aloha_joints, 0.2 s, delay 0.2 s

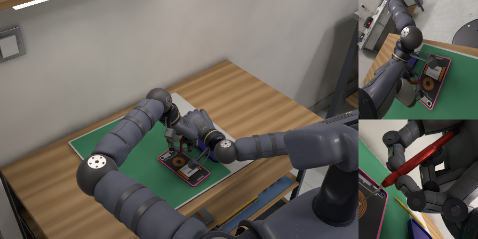R joints 68 18 -91 89 -21 -64 82, 688 13 835, 77 -5 -64, 62 31 72, 0, tips 35 65 102, 21 42 64, 5 40 64, -10 38 59, -22 38 55. L joints 92 31 -94 81 111 -69 -56, 564 86 846, 11 17 -98, 18 97 19, 0, tips 17 -36 107, 19 -57 108, 6 -45 63, -11 -43 56, -22 -42 51. Torso joints 560. Base. Camera -283 470 1796, 69 -31 -66, -39 -92 2
[1.606, 0.537, -1.635, 1.417, 1.937, -1.197, -0.973, 0.00, 0.017, -0.036, 0.107, 0.019, -0.057, 0.108, 0.006, -0.045, 0.063, -0.011, -0.043, 0.056, -0.022, -0.042, 0.051, 1.183, 0.319, -1.590, 1.551, -0.359, -1.109, 1.428, 0.00, 0.035, 0.065, 0.102, 0.021, 0.042, 0.064, 0.005, 0.040, 0.064, -0.010, 0.038, 0.059, -0.022, 0.038, 0.055, 0.560, 0.000, 0.000, 0.000]

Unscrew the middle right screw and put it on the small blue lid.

[1.629, 0.560, -1.675, 1.464, 1.901, -1.123, -0.811, 0.00, 0.017, -0.043, 0.103, 0.019, -0.052, 0.106, 0.006, -0.045, 0.063, -0.011, -0.043, 0.055, -0.021, -0.042, 0.051, 1.183, 0.319, -1.590, 1.550, -0.359, -1.108, 1.428, 0.00, 0.034, 0.065, 0.102, 0.021, 0.042, 0.065, 0.005, 0.040, 0.064, -0.010, 0.038, 0.059, -0.022, 0.037, 0.055, 0.560, 0.000, 0.000, 0.000]
